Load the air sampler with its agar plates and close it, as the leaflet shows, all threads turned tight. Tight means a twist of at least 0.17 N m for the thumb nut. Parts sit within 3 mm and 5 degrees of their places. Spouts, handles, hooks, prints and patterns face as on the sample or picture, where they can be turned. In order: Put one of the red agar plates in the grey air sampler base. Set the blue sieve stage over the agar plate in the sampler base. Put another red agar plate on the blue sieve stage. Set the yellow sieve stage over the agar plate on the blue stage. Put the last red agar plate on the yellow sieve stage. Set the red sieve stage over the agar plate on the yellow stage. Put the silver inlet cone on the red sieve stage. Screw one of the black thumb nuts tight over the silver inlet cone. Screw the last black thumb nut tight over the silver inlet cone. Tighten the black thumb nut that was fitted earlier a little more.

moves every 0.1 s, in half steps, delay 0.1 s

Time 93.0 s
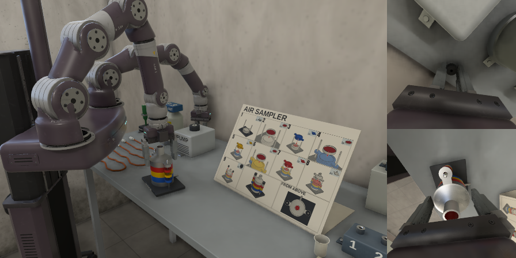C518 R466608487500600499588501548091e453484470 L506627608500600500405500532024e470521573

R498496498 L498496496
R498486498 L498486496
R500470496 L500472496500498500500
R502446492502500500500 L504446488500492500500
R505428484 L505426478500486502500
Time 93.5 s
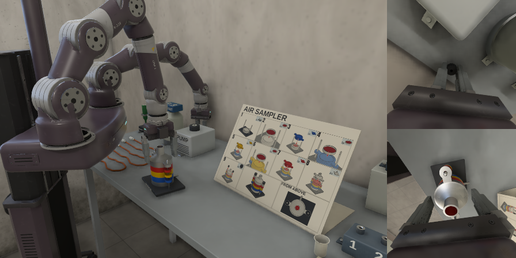C518 R466604487500600500588500548091e452482469 L506623608500600500405500531024e470518573

R517436461 L509410466500478502500
R532458437 L512406454500472500500
R545486418 L518414437500460500500
R553506406 L519430423498450502500
R553518404 L515448409498442502500
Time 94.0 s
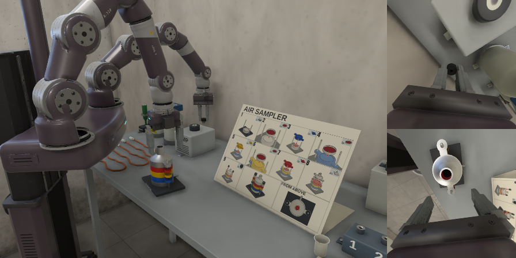C518 R474593473499600501588500548091e451472455 L510601596500600501400500504024e469500564

R547518412 L509460400498434500500
R534514435 L500468394498430500500
R521508459 L494474392498430500500
L486486392500430500500
R502500492498500498500 L478500397500430502500
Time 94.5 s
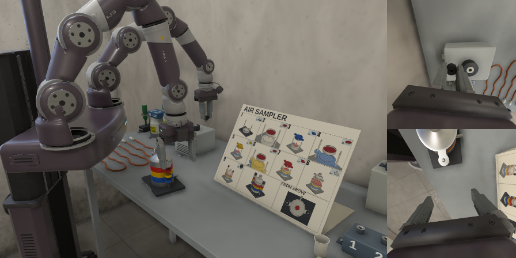C518 R483597457499600501588500548091e460474445 L511593570500600500415500447024e468486549

L473512405498436502500
R498500498 L471520415498444500500
L478520439498460500500
L485514462500476500500
L491506484500490500500
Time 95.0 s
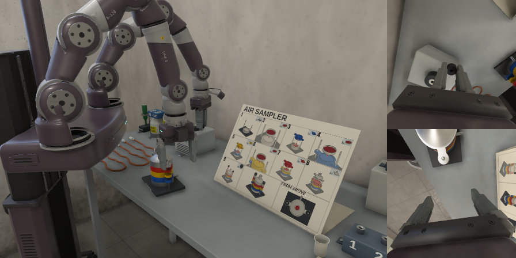C518 R483597456500600500588500548091e460474445 L505597549500600500450500414024e468482537

hold
hold
R498498498 L498498498
B499500500
B493496500
B483490500
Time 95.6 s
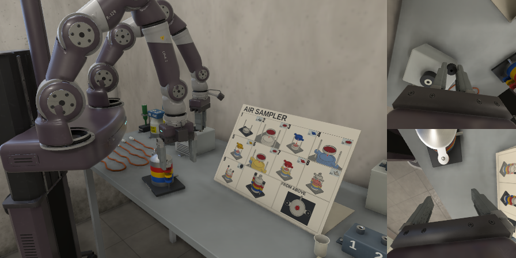C518 R483597456500600500588500548091e460474445 L504598548500600500452500412024e468482536

B470484500
B459478500
L490492494 B450473501
B446471501
B445471501
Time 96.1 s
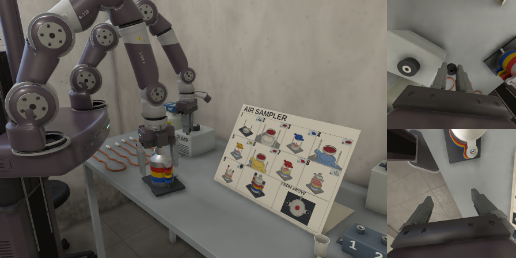C518 R466597447500600500588500548091e443474435 L487597539500600500452500412024e451481527

B448472500
B454474500
B462479500
B473486501
B486493500
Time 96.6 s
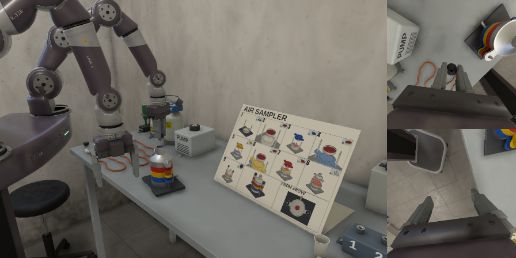C518 R441597432500600500588500548091e418474421 L461597524500600500452500412024e426482512

hold
hold
hold
hold
hold
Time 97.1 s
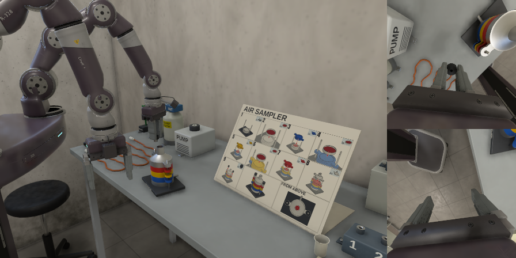C518 R438597431500600500588500548091e415474419 L459598523499600500452499412024e422482511

hold
hold
hold
hold
hold
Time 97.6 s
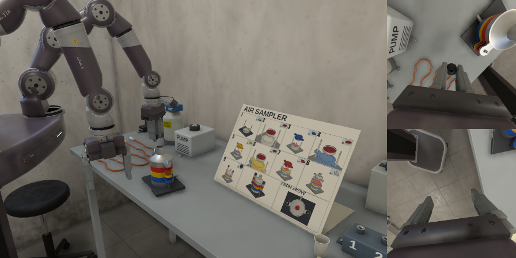C518 R438597431500600500588500548091e415474419 L459597523500600500452500412024e422482511

L496494490
L497492478
L499486460
L498480442
L496478430
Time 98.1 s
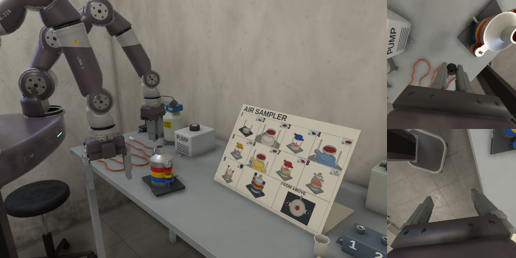C518 R438597431500600500588500548091e414474419 L458596518500600500452500412024e422481508

L495482426
L496488438
L499492458
L497496478
L498498490
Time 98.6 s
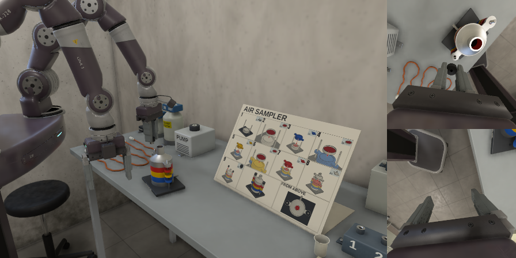C518 R438597431500600500588500548091e414474419 L458592503500600500452500412024e420477498

hold
hold
hold
L500500498
L504502496
L506504496
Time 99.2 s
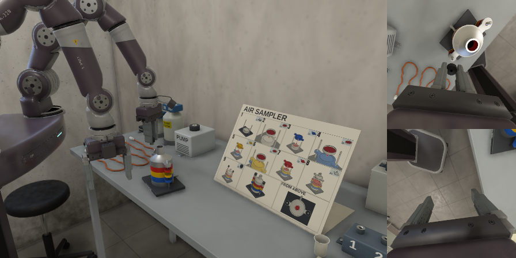C518 R438597431500600500588500548091e414474419 L458593501500600500452500412024e420477498

L506506494
L506506494
L506506496
L506506496500500498500
L502506496
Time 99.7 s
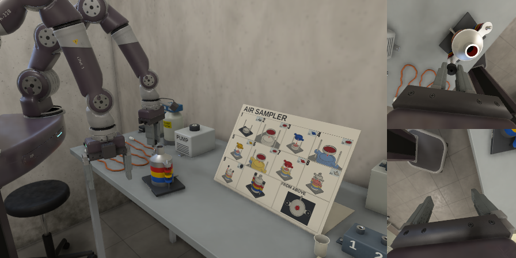C518 R438597431500600500588500548091e414474419 L460595500500600500452500412024e422479497

L500508498
L498508500
L498508500
L498508500
L498508498
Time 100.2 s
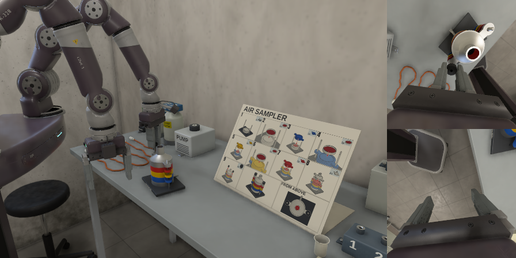C518 R438597431500600500588500548091e414474419 L461597500500600500452500412024e423481497

L498508498
L498506500
L498502500
hold
hold
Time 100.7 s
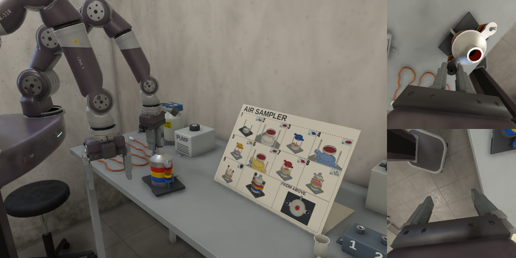C518 R438597431500600500588500548091e414474419 L461599500500600500452500412024e424482497

hold
L500498498500522500500
L500498498500546500500
L500498498500574500500
L500498498500594500500
L500498498500604500500
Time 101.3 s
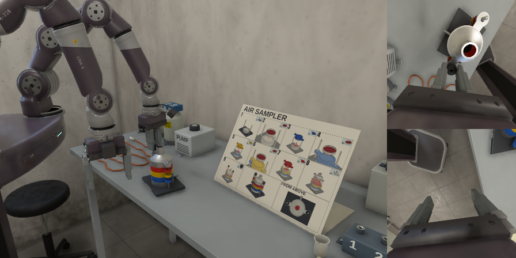C518 R438597431500600500588500548091e414474419 L461599500500600500427500431024e425482497

L500498498500606498500
L500498498500608498500
L500498498500608500500
L500498498500606498500
L500498498500606498500
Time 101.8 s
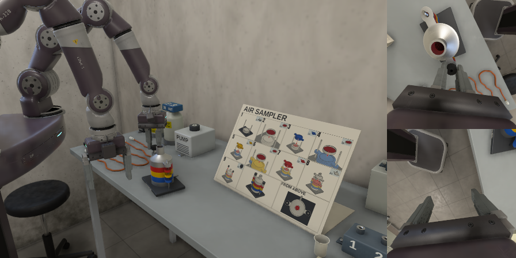C518 R438597431500600500588500548091e414474419 L461599500500600500402500521024e425483497

L498498498500606500500
L498498498500606498500
L498498498500606498500
L498498498500606500500
L498498498500606500500
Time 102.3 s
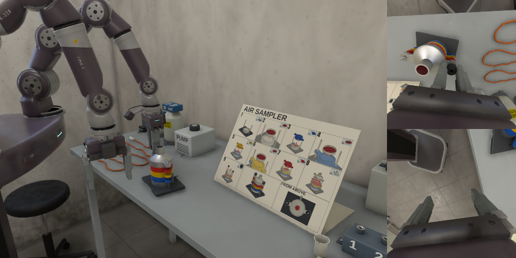C518 R438597431500600500588500548091e414474419 L461599500501600500462500592024e424482497

L498500498500608500500
L498500498500608500500
L498500498500606500500
L498500498500606500500
L498500498500606500500
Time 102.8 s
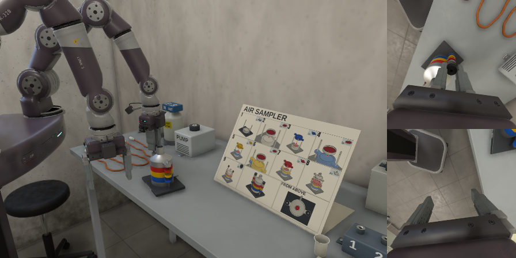C518 R438597431500600500588500548091e414474419 L461599500501600500555500583024e424483497

L498500498500606500500
L498500498500606500500
L498500498500606500500
L498500498500606500500
L498500498500606500500
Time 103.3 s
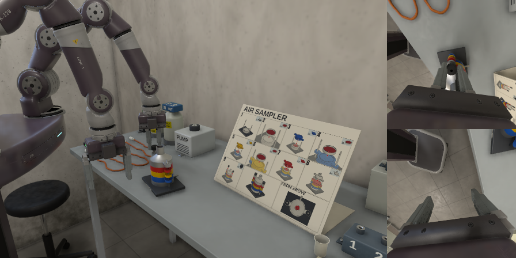C518 R438597431500600500588500548091e414474419 L461600500500600500600500501024e424483497

L498500498498608500500
L498500498498606500500
L498500498500602500500
L498500498500584498500
L498500498500562498500
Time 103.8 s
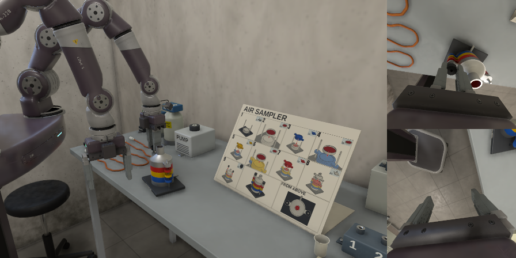C518 R438597431500600500588500548091e414474419 L461600500500600500558500418024e424483497

L498500498500534500500
hold
hold
L498500498500476500510
L498500498500450500500
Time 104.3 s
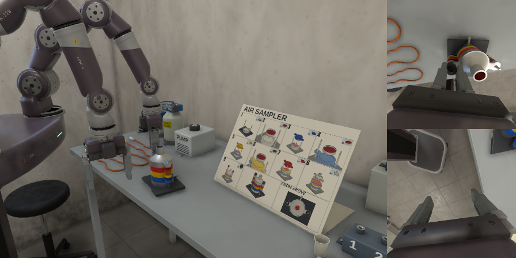C518 R438597431500600500588500548091e414474419 L461600500500600500532500405024e424483497

L498500498500420500500
L500498498500400500500
L498498500500390500500
L498498500502388500500
L498498500502386500500
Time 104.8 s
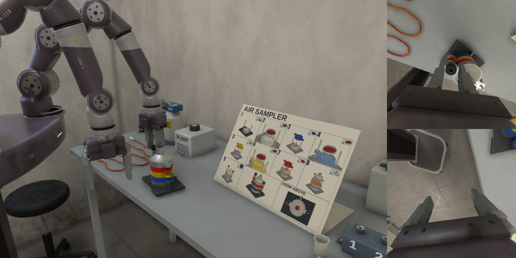C518 R438597431500600500588500548091e414474419 L461600500500600500587500451034e424483497

L498498498502386500500
L498498498502388500500
L498498498502388500500
L498498500500386500500
L498498500500386500500
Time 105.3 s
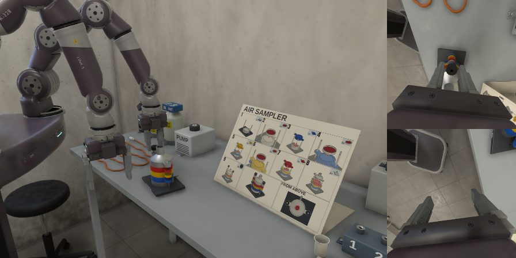C518 R438597431500600500588500548091e414474419 L461600500500600501587500550034e424483497

L498498500502388500500
L498498498502388500500
L498498498500388500500
L498498498500386500500
L498498500502386500500
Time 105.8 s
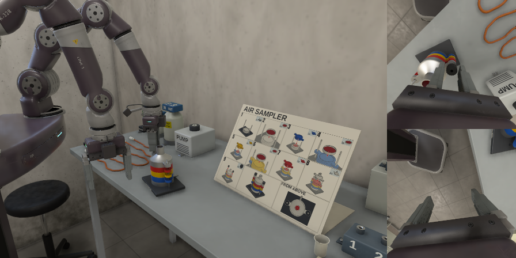C518 R438597431500600500588500548091e414474419 L461600500499600500502500600034e424483497

Re498500500 L498498500502388500500e508498500
L498498498500388500500
L498500498500386500500
L498500500502386500500
L498498500502388500500
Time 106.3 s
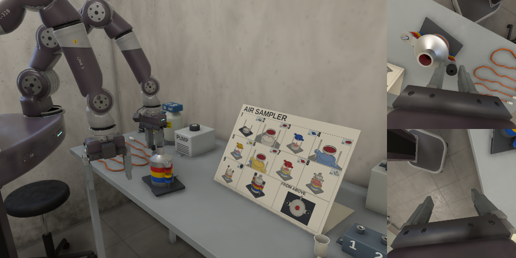C518 R438597431500600500588500548091e414474419 L461600500499600500415499552034e425483497

L498498498502388498500
L498498498502388498500
L498498498500388500500
L498498500500386500500
L498498500502386500500
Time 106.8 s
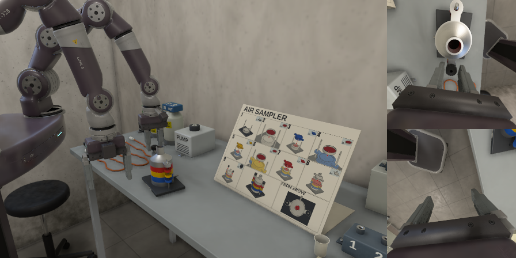C518 R438597431500600500588500548091e414474419 L461600500499600500411499454034e425483497

L498498498502392500500
L498498498500410500500
L498498498500434500500
L498498500502466500500
hold
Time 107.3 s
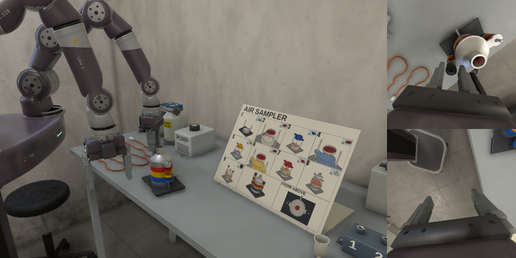C518 R438597431500600500588500548091e414474419 L461600500499600499479499402034e425483497

L498498498500498500500
hold
hold
L498498500500524498486
L498498502500550498500
